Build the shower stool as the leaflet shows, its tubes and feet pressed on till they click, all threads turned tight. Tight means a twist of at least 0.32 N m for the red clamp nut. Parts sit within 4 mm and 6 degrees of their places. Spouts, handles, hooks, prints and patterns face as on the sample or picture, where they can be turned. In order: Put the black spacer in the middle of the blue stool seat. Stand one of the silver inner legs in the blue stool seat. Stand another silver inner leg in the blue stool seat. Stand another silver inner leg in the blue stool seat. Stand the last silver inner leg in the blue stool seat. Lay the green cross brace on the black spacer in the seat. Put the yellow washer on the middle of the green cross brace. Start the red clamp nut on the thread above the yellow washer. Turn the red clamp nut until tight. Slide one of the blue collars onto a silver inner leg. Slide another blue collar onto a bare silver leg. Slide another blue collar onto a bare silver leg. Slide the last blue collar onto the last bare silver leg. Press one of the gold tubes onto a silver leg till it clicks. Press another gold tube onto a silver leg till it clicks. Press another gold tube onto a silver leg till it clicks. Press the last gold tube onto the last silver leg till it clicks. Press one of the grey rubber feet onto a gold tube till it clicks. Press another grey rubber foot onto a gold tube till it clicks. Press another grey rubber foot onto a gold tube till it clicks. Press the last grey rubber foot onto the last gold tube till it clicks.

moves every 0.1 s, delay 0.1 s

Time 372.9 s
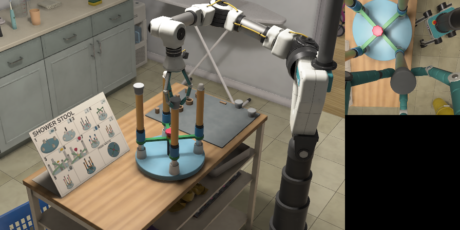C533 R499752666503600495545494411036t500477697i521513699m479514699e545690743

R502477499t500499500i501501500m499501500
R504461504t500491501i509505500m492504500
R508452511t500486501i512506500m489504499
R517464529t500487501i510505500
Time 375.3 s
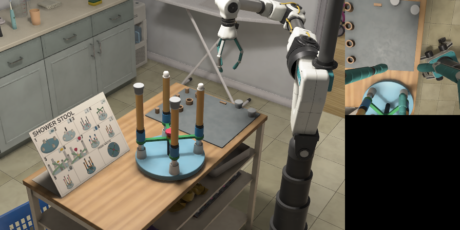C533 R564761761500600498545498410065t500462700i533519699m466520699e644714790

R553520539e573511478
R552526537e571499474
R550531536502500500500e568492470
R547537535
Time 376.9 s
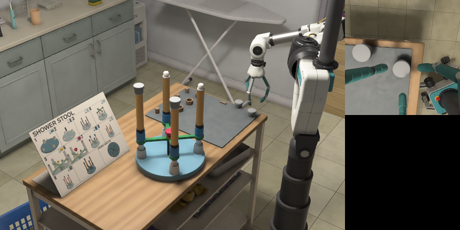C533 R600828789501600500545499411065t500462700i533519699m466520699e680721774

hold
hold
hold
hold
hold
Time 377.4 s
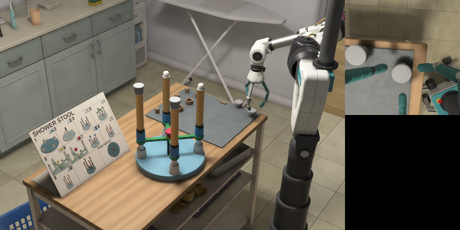C533 R599831789500600500545500411065t500462700i533519699m466520699e680721774

hold
R498498498
hold
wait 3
R499505499
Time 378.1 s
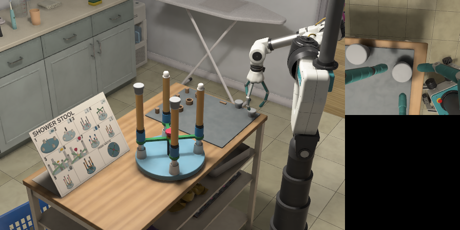C533 R599830789500600500545500411065t500462700i533519699m466520699e680721775

R499512498
R499519498
R499522498
R500521499e490507505
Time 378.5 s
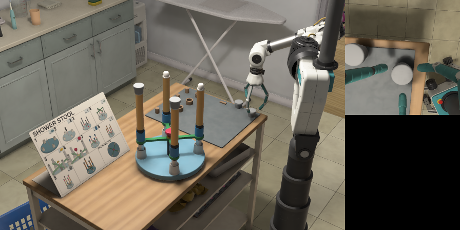C533 R599836789500600500545500411065t500462700i533519699m466520699e677722776

R500517499
R500510499
hold
hold
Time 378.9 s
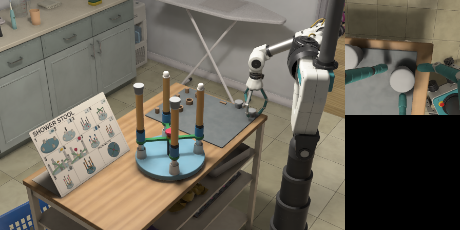C533 R599841789500600500545500411065t500462700i533519699m466520699e675723777

hold
Rt500503500i498499500m502499500
Rt500509500i493496500m507496500
Rt500512500i490494500m510494500
Rt500512500i490494500m510494500
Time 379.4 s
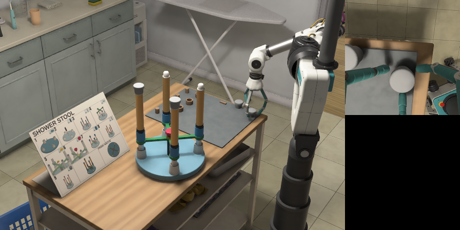C533 R599841789500600500545500411049t500471700i527515699m473516699e675723777

Rt500505500i491495500m509494500
Rt500505500i496498500m504498500
Rt500508498i492495498m508495498
Rt500524492i472484489m528485489
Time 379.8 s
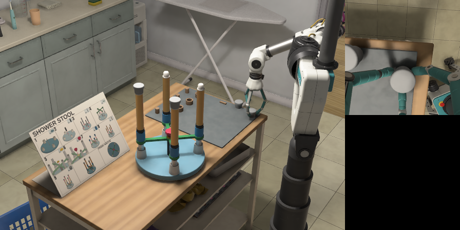C533 R599841789500600500545500411035t500478699i521512700m479512700e675723777

Rt500537485i456474477m544474477
Rt500535485i456474476m544474477
Rt500531488i459475479m541475479
Rt500529489i461475480m540476480
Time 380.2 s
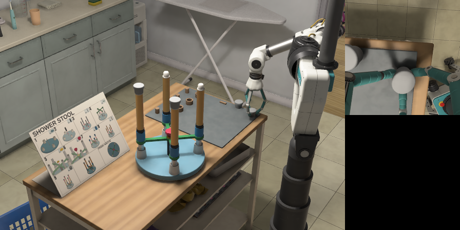C533 R599841789500600500545500411028t500482697i518512698m481512699e675723777

Rm540476479
Rt500528489m540477480
Rt500527490i463477481m539478481
R500494499i464478482m537479482
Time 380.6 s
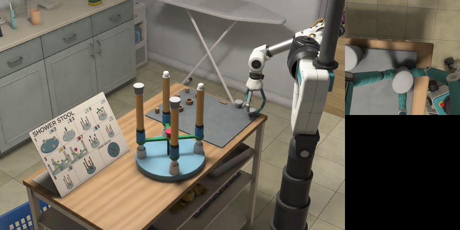C533 R599841789500600500545500411027t500482697i517511698m483511698e675723777

R499485499
R496471497t500526491i465478483m534478483
R490458493t500525491i466478483m533479483e507497496
R480452488i467478483m533479484
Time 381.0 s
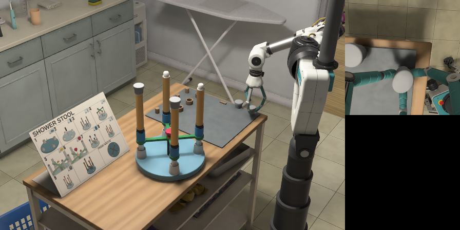C533 R597831788500600500545500410027t500481697i517511698m483511698e677722776

R469452483m533480484
R460454478499500499500
R454457475e467498519
R452458474e461498520
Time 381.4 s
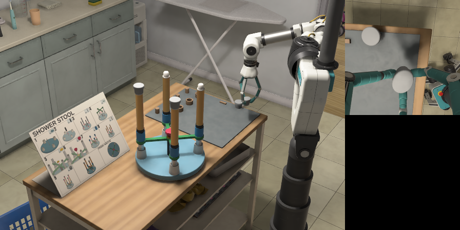C533 R586817782500600499545499410027t500481697i517511698m483511698e671720780

R452459474499500500500e459498519
R452459474i466477482m533479483e455494519
R452459473e452494517
R452460473
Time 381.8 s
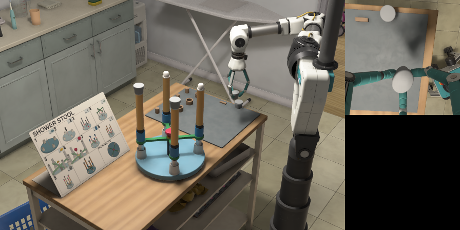C533 R567802772501600499545499411027t500481697i517511698m483511698e656719786

R452459474499500500500
R453459474t500526491i465476482m534478483
R453459473
R452459473
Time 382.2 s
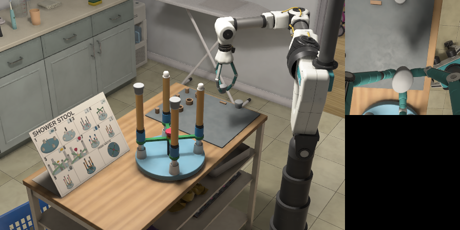C533 R553790765501600498544498410027t500481697i517511698m483511698e637715791

R452459473499500500500
R453459474t500526491i467477483m533479484
R453459474
R454459473
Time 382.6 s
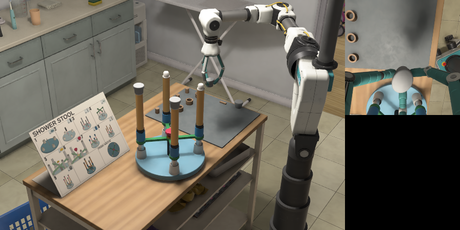C533 R534775755501600497544497410027t500481698i517510698m483511698e617709791

R454459473500500500500t500525491i467478483m532480484e447478490
R453458473499500500500
R453458474
R453459474
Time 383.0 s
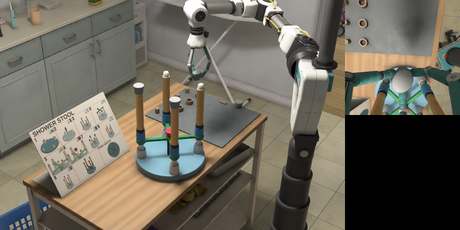C533 R518761746502600496544496411027t500481698i517510698m483511698e598701787

R454459473500500500500i467477482m533479484
R454459473
R454459473
R454462474499500500500
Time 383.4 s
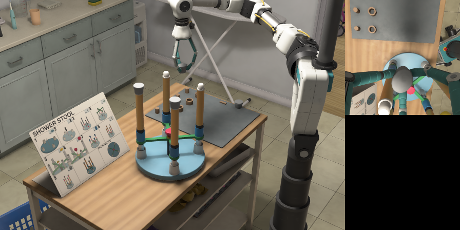C533 R501748737503600496544495411027t500481698i517510698m483511698e581693778

R457466475t500526491i466476482m533478483e459480469
R465479479
R478496486
R490507492
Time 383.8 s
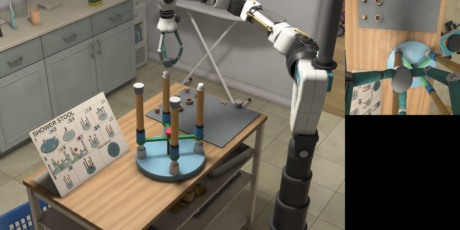C533 R490742731503600495545494411027t500481698i517510698m483510698e569688768

hold
R500503499i467477483m532479484
hold
hold
